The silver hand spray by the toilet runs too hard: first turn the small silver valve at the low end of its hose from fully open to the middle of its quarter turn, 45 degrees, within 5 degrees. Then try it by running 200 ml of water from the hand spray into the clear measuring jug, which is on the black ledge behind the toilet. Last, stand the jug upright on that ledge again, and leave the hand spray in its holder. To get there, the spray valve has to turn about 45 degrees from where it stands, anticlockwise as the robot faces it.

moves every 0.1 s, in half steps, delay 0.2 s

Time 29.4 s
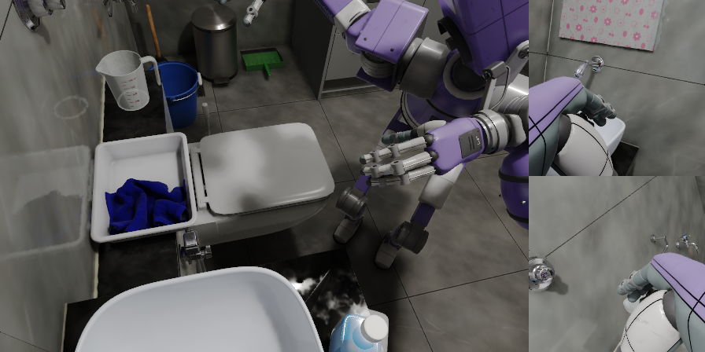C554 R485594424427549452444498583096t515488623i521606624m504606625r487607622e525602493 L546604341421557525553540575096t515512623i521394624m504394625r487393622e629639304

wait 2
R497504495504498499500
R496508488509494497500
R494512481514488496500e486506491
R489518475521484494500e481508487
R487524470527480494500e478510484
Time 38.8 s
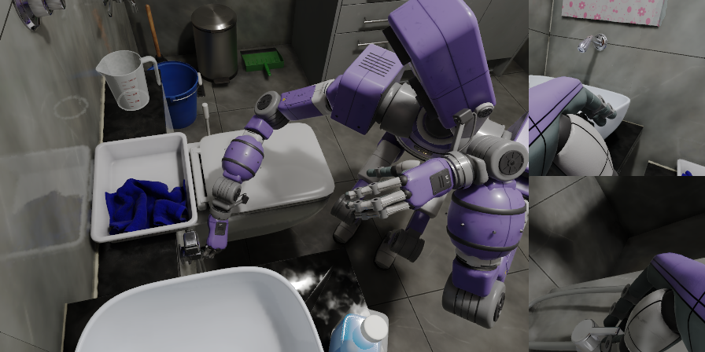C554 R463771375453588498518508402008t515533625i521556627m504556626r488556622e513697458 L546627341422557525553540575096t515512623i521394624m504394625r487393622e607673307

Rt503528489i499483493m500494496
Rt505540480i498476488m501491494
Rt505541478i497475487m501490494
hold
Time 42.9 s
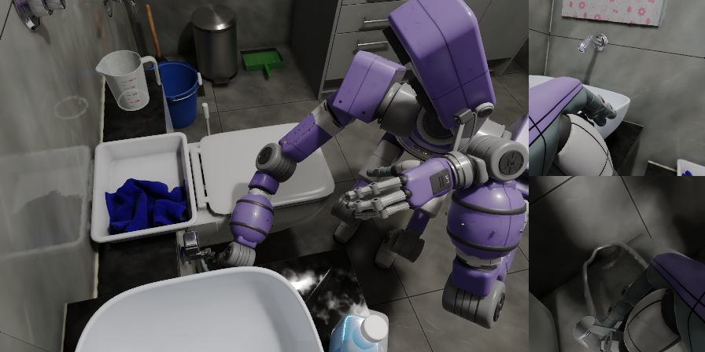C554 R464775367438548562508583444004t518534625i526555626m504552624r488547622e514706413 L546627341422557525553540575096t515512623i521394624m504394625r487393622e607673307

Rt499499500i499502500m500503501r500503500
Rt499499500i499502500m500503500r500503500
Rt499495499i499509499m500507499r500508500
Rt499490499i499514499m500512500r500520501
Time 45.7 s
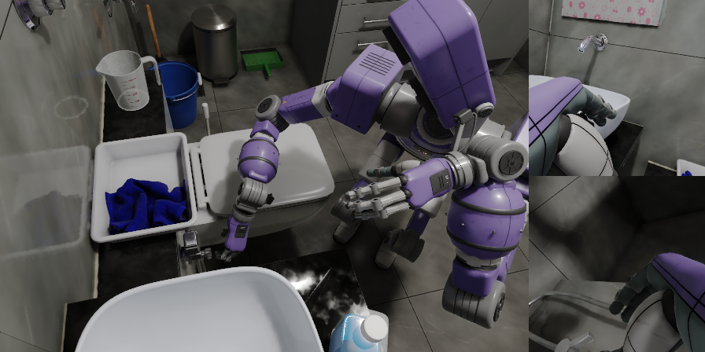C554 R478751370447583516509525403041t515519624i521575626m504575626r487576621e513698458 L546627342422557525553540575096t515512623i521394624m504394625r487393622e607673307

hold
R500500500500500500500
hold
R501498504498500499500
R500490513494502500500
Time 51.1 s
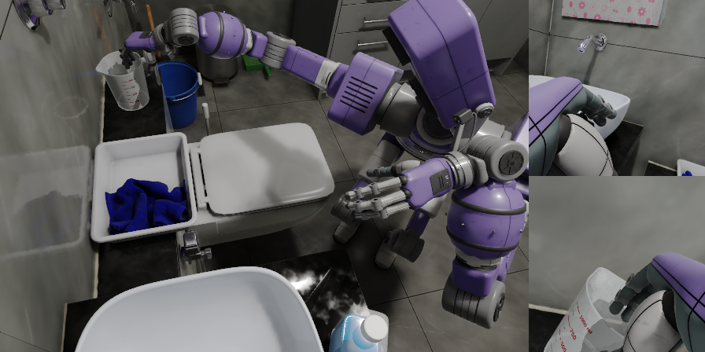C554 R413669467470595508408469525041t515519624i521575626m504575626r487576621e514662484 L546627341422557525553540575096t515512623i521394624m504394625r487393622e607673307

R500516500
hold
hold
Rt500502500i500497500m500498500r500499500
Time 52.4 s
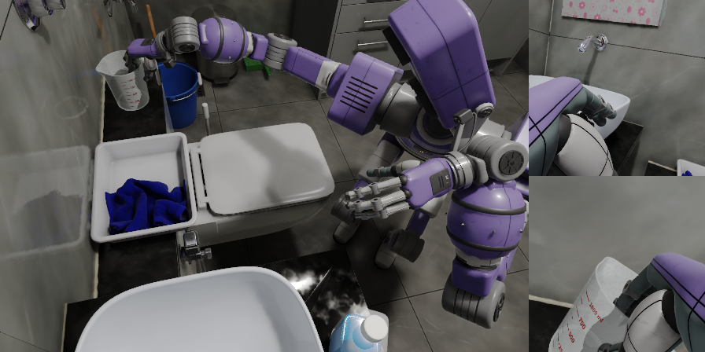C554 R413673467470595508408469525019t516528624i521560626m504563626r487565621e515663484 L546627341422557525553540575096t515512623i521394624m504394625r487393622e607673307

Rt500504500i500496500m500494500r500495500
Rt500505500i500499500m500494500r500495500
Rt500505500m500494500r500495500
Rt500505500m500494499r500495500
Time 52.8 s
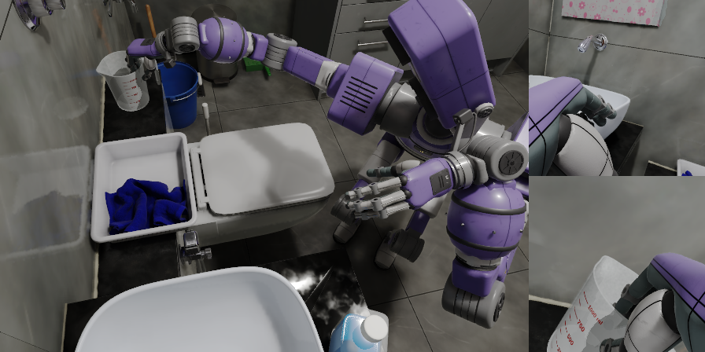C554 R413673467470595508408469525008t515533624i521555626m504556626r487559622e515663484 L546627341422557525553540575096t515512623i521394624m504394625r487393622e607673307

Rt500505500r500499500
Rt500505500r500501500
Rt500507498i500495499m500498499r500498499
Rt501515494i499489496m500495497
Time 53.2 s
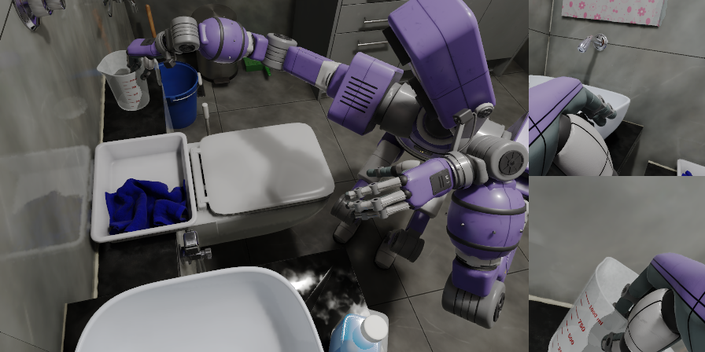C554 R413673467470595508408469525001t515537625i521555626m504552625r487556622e515663484 L546627341422557525553540575096t515512623i521394624m504394625r487393622e607673307

Rt503524489i499484493m501492496r501496499
Rt502520491i499488494m501493496
Rt502520492i498487495m501492497
Rr500497499
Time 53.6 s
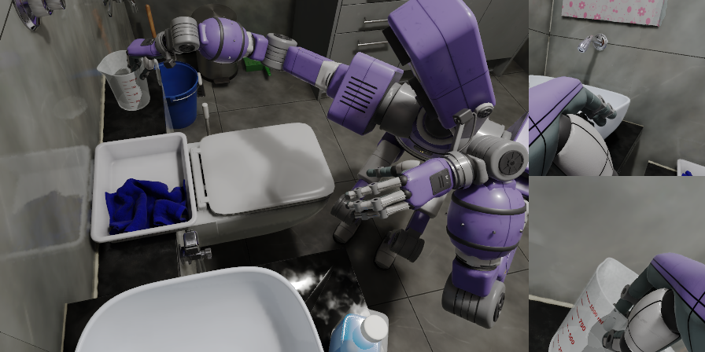C554 R413673467470595508408469525000t516539624i522553625m505551625r488555622e515663484 L546627341422557525553540575096t515512623i521394624m504394625r487393622e607673307

R500500500m500493497
hold
R500494500501500498500
R502486501499500496500
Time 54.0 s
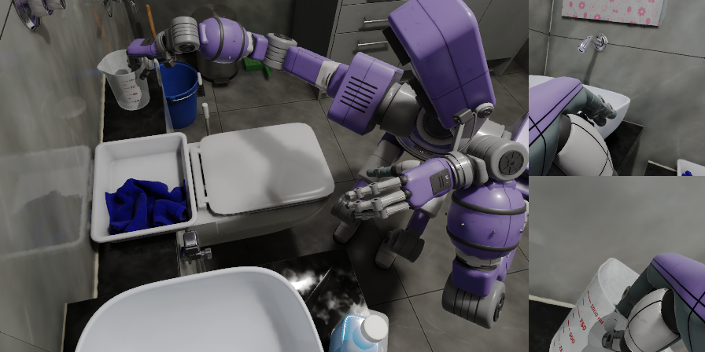C554 R413673467470595508408469525000t516539624i520553625m505550625r488554621e515663484 L546627341422557525553540575096t515512623i521394624m504394625r487393622e607673307

R506470500497500495500
R509458503498498493500
R528456505498492493500t502523490i500486493m500493496
R550464508500482494500t502526488i500484492m500492495r500498499
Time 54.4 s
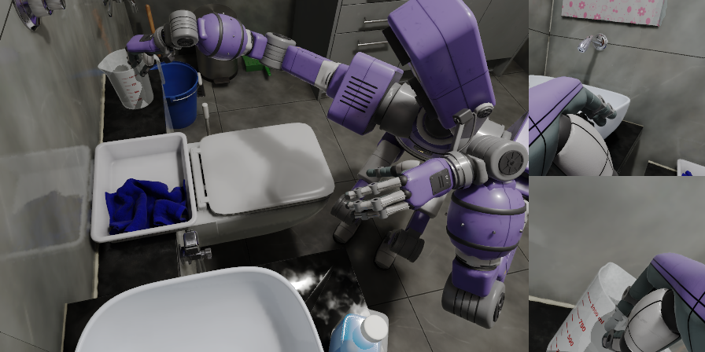C554 R414668467474596507407473525000t516539624i520553626m505550625r488554621e513661483 L546627341422557525553540575096t515512623i521394624m504394625r487393622e607673307

R573480514501474496500t502528487i500482492m500491495r500497499
R592492516501466498500t502528486e559542538
R602498517500462500500i501481491e567544539
R606500518500460500500
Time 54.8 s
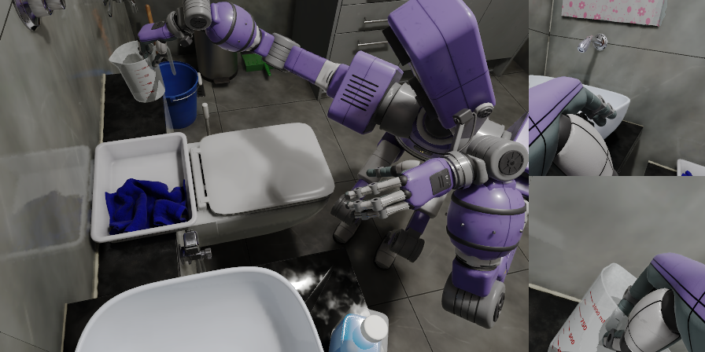C554 R429663469476597502403476507000t515539624i520553626m503550625r487553621e520666488 L546628341422557525553540575096t515512623i521394624m504394625r487393622e607673307

R604500517498460499500
R604500517499460497500
R602502515501460498500
R604508511500460500500
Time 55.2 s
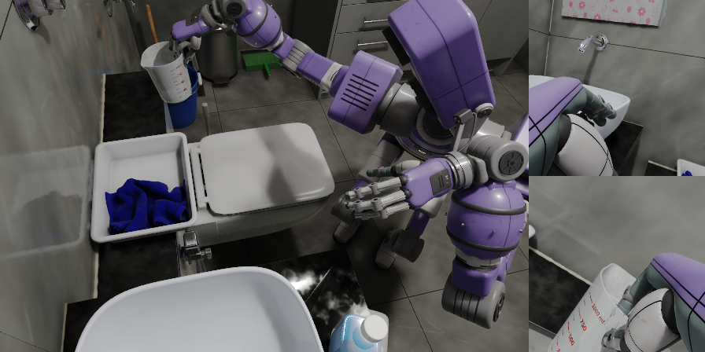C554 R450663473476597495405476480000t515540624i519553625m502550625r487553621e533676493 L546627342422557525553540575096t515512623i521394624m504394625r487393622e607673307

R598516503500460500500
R590526494501462498500
R588538483501462496500e564532504
R582546474501464496500e570528504
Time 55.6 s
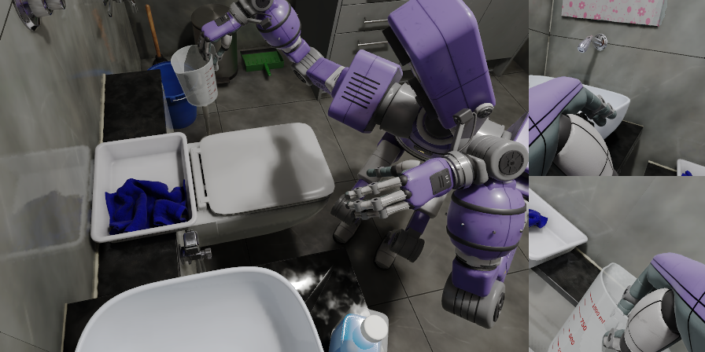C554 R471666473478597490415476454000t515540624i519553625m502550625r487553621e544684494 L546627341422557525553540575096t515512623i521394624m504394625r487393622e607673307

R579556465501466498500t501527487e568538493
R573566457499466497500e575540489
R571572452499468497500e576536485
R571574450501468496500
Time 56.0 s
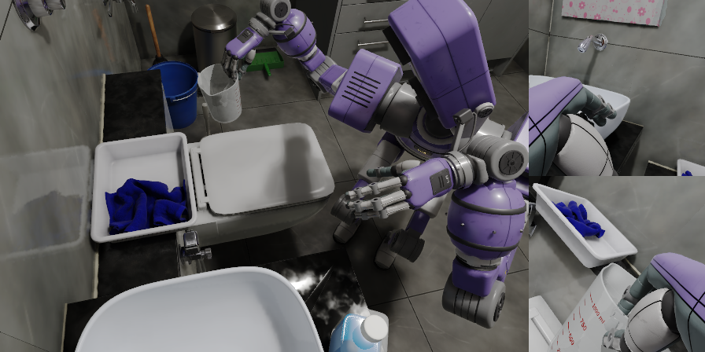C554 R488678466482597486428477434000t515540624i519553625m502550625r487553621e559692493 L546627341422557525553540575096t515512623i521394624m504394625r487393622e607673307

R570574447501466498500
R569574449501466498500
R569572449501468498500e571526469
R569572449501468496500e576516473
